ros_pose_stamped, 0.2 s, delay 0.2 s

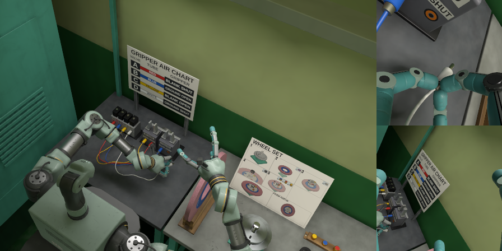R 433 -228 591, 66 75 -7, 75 -64 13, 142, tips 0 -82 147, 71 41 147, -71 41 147. L 595 -3 58, 64 -27 -72, 65 -31 69, 7, tips 0 10 130, 11 -4 132, -11 -5 132. Base. Camera -306 -510 1637, 58 27 -77, 52 -85 9
right_pose: {position: {x: 0.4333, y: -0.2282, z: 0.5912}, orientation: {x: -0.645, y: -0.346, z: -0.638, w: 0.240}}
right_gripper: {position: 0.1421}
right_thumb: {thumb_x: 0.0000, thumb_y: -0.0819, thumb_z: 0.1467}
right_index: {index_x: 0.0707, index_y: 0.0408, index_z: 0.1467}
right_middle: {middle_x: -0.0707, middle_y: 0.0408, middle_z: 0.1467}
left_pose: {position: {x: 0.5952, y: -0.0029, z: 0.0582}, orientation: {x: 0.782, y: 0.499, z: 0.213, w: 0.307}}
left_gripper: {position: 0.0067}
left_thumb: {thumb_x: 0.0000, thumb_y: 0.0102, thumb_z: 0.1297}
left_index: {index_x: 0.0108, index_y: -0.0042, index_z: 0.1317}
left_middle: {middle_x: -0.0112, middle_y: -0.0050, middle_z: 0.1320}
base: {forward: 0.0000, left: 0.0000, turn_left: 0.000}

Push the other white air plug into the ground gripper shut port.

right_pose: {position: {x: 0.4333, y: -0.2293, z: 0.5905}, orientation: {x: -0.645, y: -0.346, z: -0.637, w: 0.240}}
right_thumb: {thumb_x: 0.0000, thumb_y: -0.0818, thumb_z: 0.1467}
left_pose: {position: {x: 0.5998, y: 0.0392, z: 0.0561}, orientation: {x: 0.648, y: 0.634, z: 0.298, w: 0.300}}
left_gripper: {position: 0.0000}
left_thumb: {thumb_x: 0.0000, thumb_y: 0.0095, thumb_z: 0.1298}
left_index: {index_x: 0.0018, index_y: -0.0032, index_z: 0.1267}
left_middle: {middle_x: -0.0036, middle_y: -0.0026, middle_z: 0.1264}
